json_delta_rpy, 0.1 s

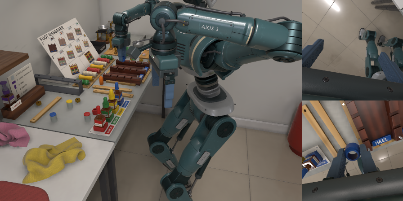R 301 -333 170, 0 0 -100, -65 -76 0, 29. L 305 397 373, 0 0 -100, 0 -100 0, 110. Base. Camera 501 1013 753, -22 -82 -53, -97 26 1

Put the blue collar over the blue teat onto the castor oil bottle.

{"right": {"grip": 0.23}, "base": {"forward": 6.4, "left": 15.5, "turn_left": 0.0}}
